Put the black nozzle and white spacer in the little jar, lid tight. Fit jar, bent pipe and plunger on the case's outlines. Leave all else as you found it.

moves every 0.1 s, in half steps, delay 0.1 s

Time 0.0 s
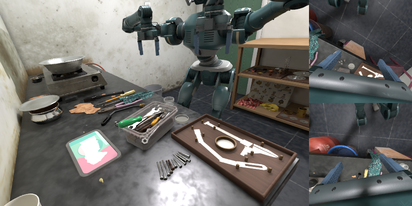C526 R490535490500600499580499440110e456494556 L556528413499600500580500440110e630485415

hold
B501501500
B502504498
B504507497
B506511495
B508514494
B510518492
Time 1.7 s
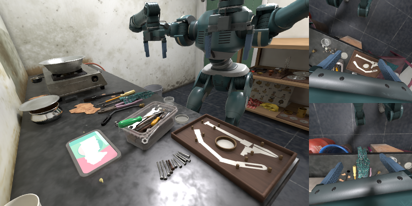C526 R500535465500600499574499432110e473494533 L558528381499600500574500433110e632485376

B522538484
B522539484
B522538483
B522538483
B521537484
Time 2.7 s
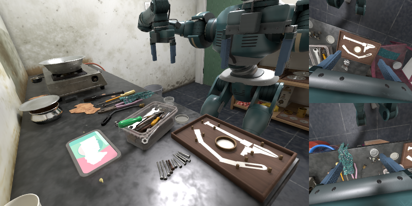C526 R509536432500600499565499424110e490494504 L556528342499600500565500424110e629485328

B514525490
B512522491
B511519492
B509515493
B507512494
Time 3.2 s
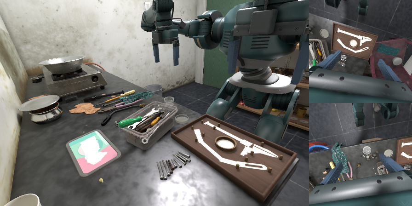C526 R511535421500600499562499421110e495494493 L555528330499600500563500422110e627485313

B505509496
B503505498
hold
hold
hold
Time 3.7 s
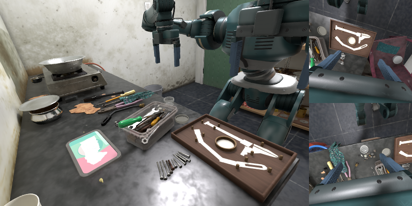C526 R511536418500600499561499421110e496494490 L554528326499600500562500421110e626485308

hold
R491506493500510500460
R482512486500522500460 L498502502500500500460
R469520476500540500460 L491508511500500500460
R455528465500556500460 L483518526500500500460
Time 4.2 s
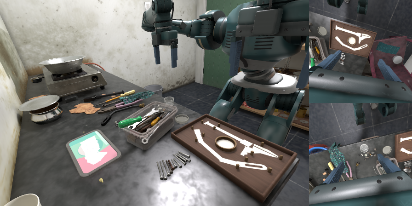C526 R509537417500600499554499416095e496494489 L554528326499600500562500421110e626485308

R444534459500566500460 L468534548500502500466
R440538453500572502460 L454550568
R440538453500576502460e493504459 L446560583500502500500
R440538453500576500500e495502456 L441564590500502500500
R440536453500574502500 L439564592
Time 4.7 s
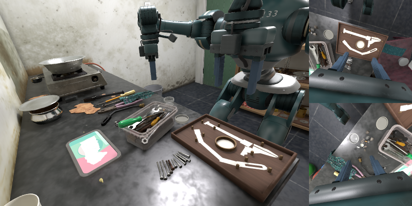C526 R495546405500600500495500400050e493496480 L544538341500600500561500421066e613487311

R440538453500574502500 L439566592502502500500e411518545
R440538453498574502500 L441566590502504500500e416520551
R438536453498576502500 L442564586
R439536451498576502500 L447562579
R439536451498574502500 L454558568500502502500
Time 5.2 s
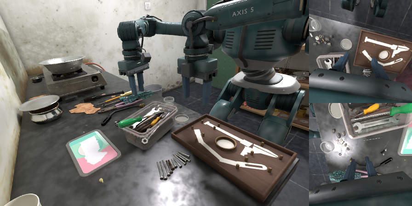C526 R478556392501600500432500427028e493499465 L527556365501600500559500419067e589492324

R440536453500574502500 L468544548
R442536453500574502500 L480528531
R448530458498566502500 L490514513
R457524465498554502500
R471516475498534502500
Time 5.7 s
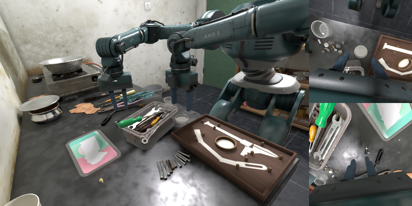C526 R463566380501600500401501487028e496506447 L519567377500600500558500419067e579499333

R486508486500518502500
R493502495500508502500
hold
hold
hold
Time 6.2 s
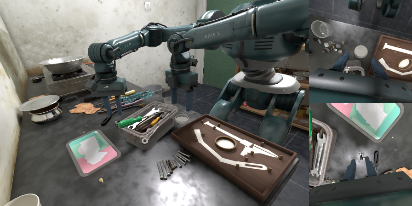C526 R459568377500600500400500505028e498508440 L519566377500600500558500419067e579499333

hold
R500506500 L500506500
R500516498 L500514498
R498528498 L502526498
R498538498 L502536498e498510500
R498540498498498500500 L500540498
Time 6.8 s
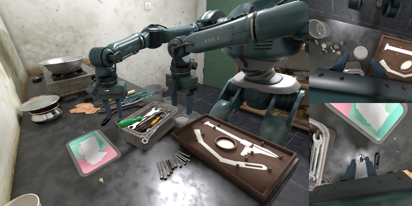C526 R458572376500600500400500505028e498509439 L520571376500600500558500419067e579501333

R500536498 L500540500
R500528500500500500500 L500534500
R500520498 L500526500
R500510500 L500516500
L500506500
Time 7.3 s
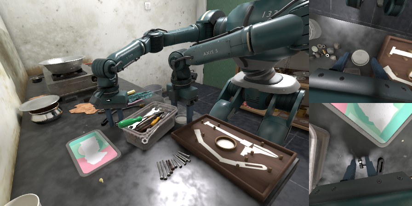C526 R458580376500600500400500504028e499514438 L520580376500600500558500419067e578505333

hold
L500500500
R500500500500500500472 L500500500502500500480
hold
hold
hold
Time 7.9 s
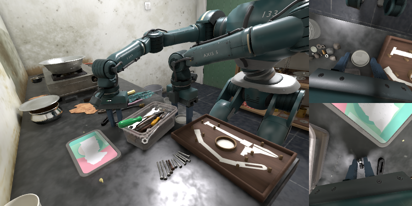C526 R458580376500600500400500504015e499514438 L520580376500600501558501419058e578506333

hold
hold
L500500500500500500494
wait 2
R500488500 L500488500
R502476500 L500474500
R509460507496500500500 L500452500502500502500
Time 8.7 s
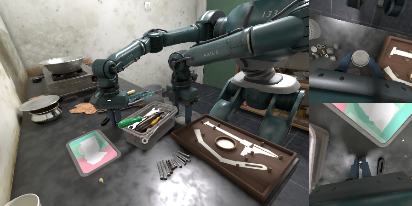C526 R458580376500600500400500504009e499514438 L520579376500600501558501419052e578505333

R520452518492498499500 L500438498507500505500
R538452531488496498500 L500438498518500512500
R556462541483496496500e475468606 L502446498526500517500e546488452
R569470552481496496500 L501454496535500524500e561506440
R580472558477494497500 L503458494544500531500e578526430
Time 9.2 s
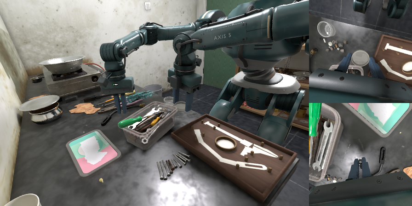C526 R466568382500600491400500502009e493506456 L520565376492599512557515420052e585500326

R588476561475492497500 L503460492551500534500
R591484567475492495500 L505458489555500537500
R596494571473492495500 L504456487557500539500
R598504570473494497500 L506456487557500539500
R593510567473494497500 L506456487557500539500
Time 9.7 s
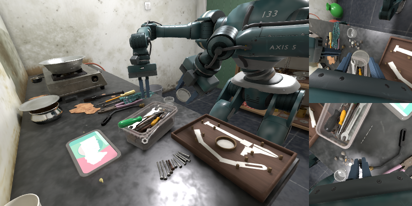C526 R489562399502595468400501495009e494505491 L521553373462575555543566439052e608514309

R586512562475494497500 L504454487557500539500
R569510552480494499500 L504456487555500539500e557588507
R547508534488496500500 L504458487553498538500e545594521
R524506517494498499500 L502464488546498532500e530588529
R509502507 L503474490535500524500e517564526
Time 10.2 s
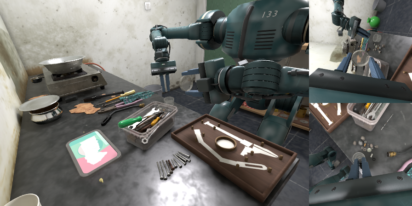C526 R509565414504587450400499491009e506510516 L522541370443521580512598482052e626538308

R502500502 L501484496522500515500
hold
hold
L500500500
hold
hold
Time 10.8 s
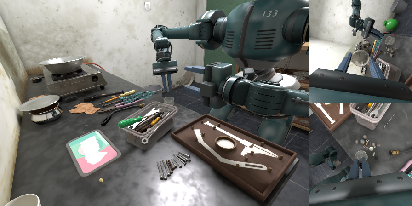C526 R510565415505586450400500490009e507510517 L523537368442500581500600500052e629547312

R499502494496500500500
R500506488492500499500
R502510484488500498500
R501514480484500498500
R500520482486502498500
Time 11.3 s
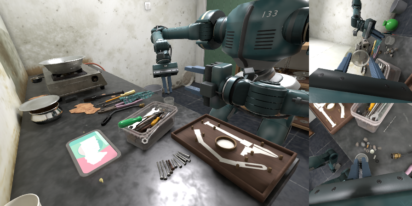C526 R511566412505582444400500490009e507511517 L523537368442500581500600500052e629547312

R500524488490502499500
R501522494
R502516498
R500510500
hold
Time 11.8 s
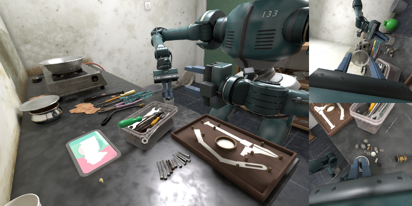C526 R511572410505579439400500491009e507513517 L523537368442500581500600500052e629547312

hold
R500500500500500500510
R500500500500500500504
hold
hold
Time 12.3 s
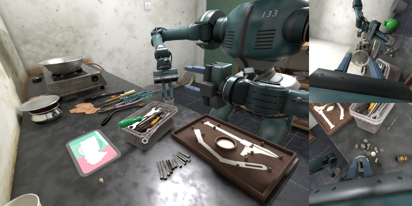C526 R510572410505579439400500491013e506513516 L523537368442500581500600500052e629547312

hold
hold
R500492500
R498486500502502500500
R494480501508510497500
R488476500513520494500
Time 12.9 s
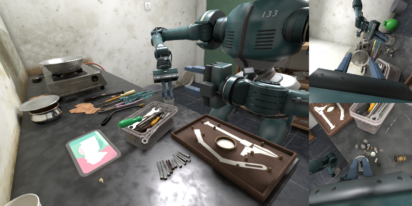C526 R510571410505579439400500492013e507513517 L523537368442500581500600500052e629547312

R478484501523534493500e478482469 Le498500500
R468494502529546492500
R460500503532554494500
R460502503532554496500
R468502502526546499500
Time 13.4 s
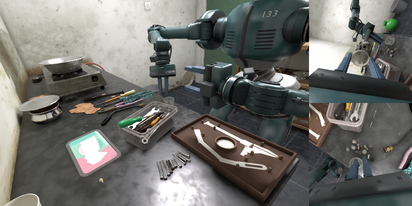C526 R504567410493590458404505526013e501509507 L523537368442500581500600500052e629547312

R476502501518534502500
R488500501510518501500
R496500500
R498500500500502500500
hold
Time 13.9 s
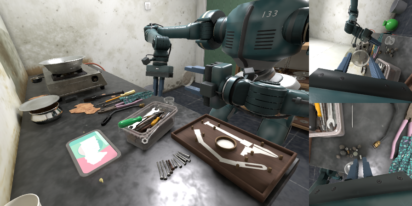C526 R498567411485595474414500551013e497508498 L523537368442500581500600500052e629547312

hold
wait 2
R500506496
R497512490
R494522487
R494530487
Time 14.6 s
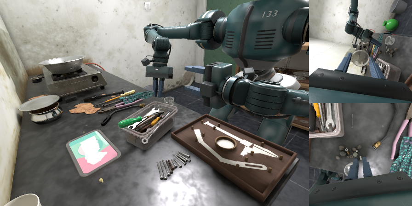C526 R498569410484595474414500551013e496508497 L523537368442500581500600500052e629547312

R497538492e496508484
R500540496
R500532498
R500524502
R500514502
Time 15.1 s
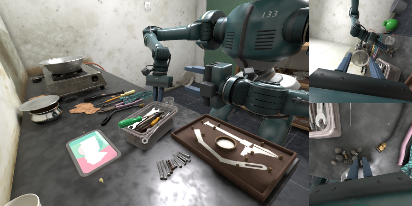C526 R497578407485595474414500551013e495511494 L523537368442500581500600500052e628547312

hold
hold
R500504500500502500487
hold
hold
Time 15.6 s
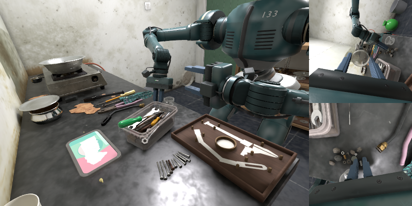C526 R497579408484595474414500552010e495511494 L523537368442500581500600500052e629547312

hold
hold
hold
R498494502
R498482502502500500500
R506462499506498497500
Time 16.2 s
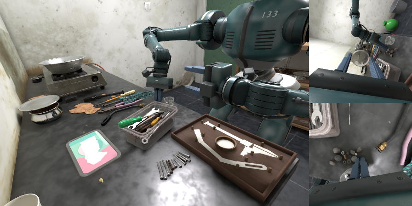C526 R497579408484595474415500552004e495511494 L523537368442500581500600500052e629547312

R514452502509498493500
R529456508519500490500
R544468515526500485500
R550480516526498485500e491478463
R548490516524498485500e493484463
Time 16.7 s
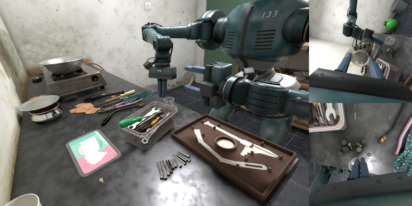C526 R505568410494599489414500551004e494507490 L523537368442500581500600500052e628547312

R536496512517500490500e495492476
R521500507509500495500e498496486
hold
hold
hold
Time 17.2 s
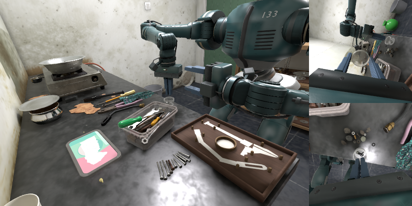C526 R511568412500600500414500550004e493504484 L523537368442500581500600500052e628547312

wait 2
R498504498
R498508496
R495516495
R495522495
R498526496
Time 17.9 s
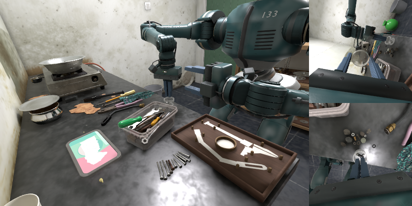C526 R511570411500600500414500550004e493505483 L523537368442500581500600500052e629547312

R500524498
R500518498500502500500
R498512500
R500506500
R500502500500500500510
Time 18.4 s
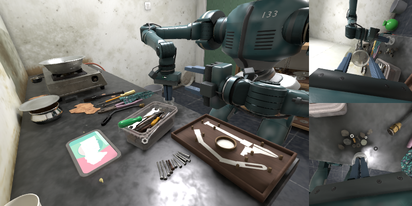C526 R510575411500600500414500551004e493507482 L523537368442500581500600500052e629547312

R500500500500500500505
hold
hold
hold
hold
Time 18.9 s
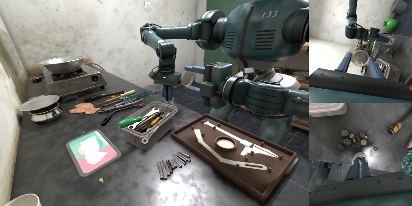C526 R510575411500600500414500551008e493507482 L523537368442500581500600500052e629547312

hold
R500490500
R500480498500498498500
R499466494496494497500
R501458490489490493540
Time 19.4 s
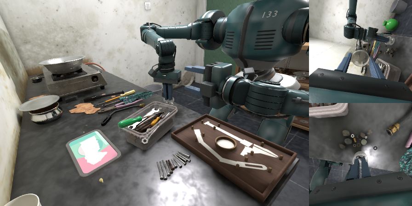C526 R510572411501600499413501550008e493507482 L523537368442500581500600500052e628547312

R501456480476482487540
R502458469465472480540
R503460461455464475540
R503460457447460476537
R503460457443462481500
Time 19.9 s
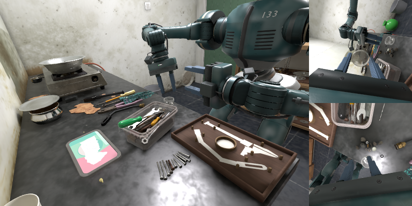C526 R511560403520594472407527524044e495507492 L523537368442500581500600500052e628547312

R502460455439464483500
R504460455438466486500e509522527
R504460455434468490500e508526517
R502458455433472494500
R503460457433476494500
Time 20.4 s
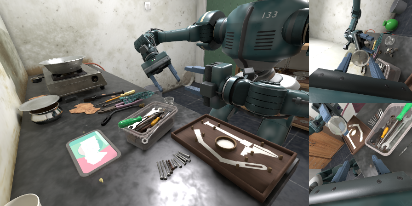C526 R512549391545562436411537473068e497514500 L523537368442500581500600500052e628547312

R507462457431480497500
R513464458429484499500
R519466461434490500500
R520470465440494502500
R517478476454496502500
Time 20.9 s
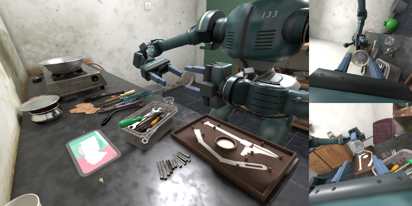C526 R514539381557515419418512444068e499529498 L523537368442500581500600500052e629547312

R512488484470498500500
R505494493486498500500
R502498498
hold
R502500500500500500500
hold
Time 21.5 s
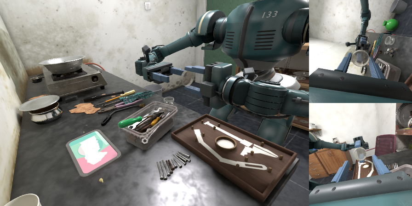C526 R516536378558500419419500442068e501538495 L523537368442500581500600500052e628547312

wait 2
R503500496
R507498491
R514496482
R519496475
R521496471
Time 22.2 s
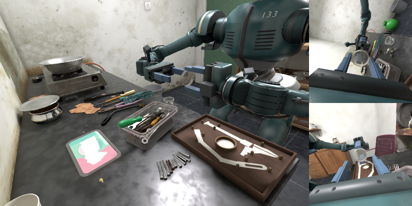C526 R518536376558500419419500442068e500539493 L523537368442500581500600500052e628547312

R519496473
R517498478
R512500484
R507500491
R501500496
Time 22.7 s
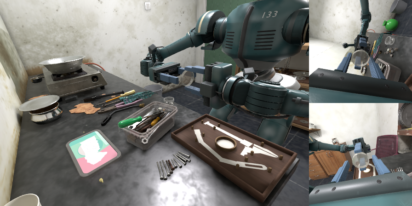C526 R523535369558500419419500442068e499540488 L523537368442500581500600500052e628547312

hold
hold
R500500500500500500462
hold
hold
hold
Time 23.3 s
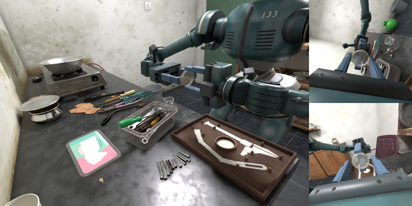C526 R523536369558500419419500442058e499540487 L523537368442500581500600500052e628547312

hold
hold
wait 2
L500500500500500500518
hold
hold
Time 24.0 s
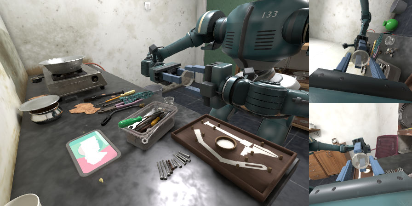C526 R523536369558500419419500442051e499540487 L523537368442500581500600500060e629547312

hold
hold
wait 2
L500500502e498522514
Le497536523
Le495538525
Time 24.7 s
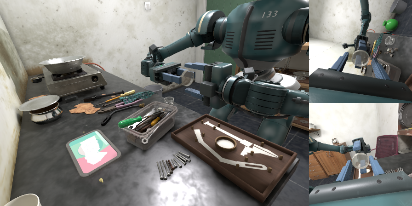C526 R523535369558500419419500442051e499540487 L523537368442500581500600500070e628549313

R498500500 L501500496e497532523
R498500502 L503500494e502522516
R495500509498500502500 L509502489502498498500e511510507
R490502519499500508500 L515504488507492491500
R486506530501500520500 L518512498514484484500
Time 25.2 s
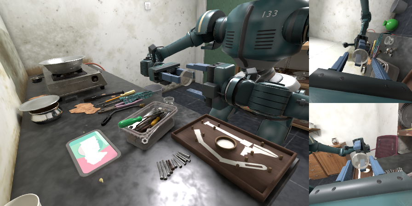C526 R522536370558500419419499442051e499540488 L524537367441500581502600501070e629556318

R485510538501496540500 L514522516523472475500
R485512542501492554500 L512530533530466468500
R487512540501490556500 L509530541531468472500e536478483
R490512533501488554500 L505528544529472476500e513460472
R492512531501488552500 L503524542530474478500
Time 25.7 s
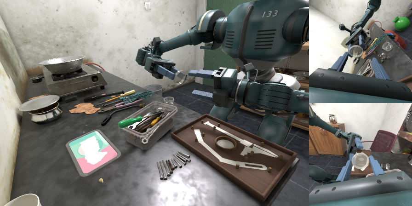C526 R518538380557525422429467438051e499531496 L528544374422499563521594527070e641554316

R492510529502486548500e498468514 L505522538530474482500
R491510527502484544500e497470508 L504522534528476484500
R491510527502482546500 L504528532528476482500
R492512535505474556500 L503534542534470482500
R491514543508464564500 L501536552542462481500
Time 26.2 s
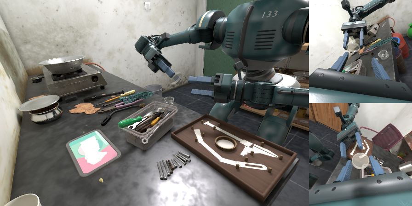C526 R516541388550551430461442429051e498523499 L529551384409498542525578557070e634542309

R490516546508458565500 L493538555548460484500
R488516546510454565500 L485536556551460488500
R488518546514450561500 L481534555551458492500e454610613
R488516546515446557500 L477534557554458493500e460602632
R488516546519444552500 L475534558554458499500e472588645
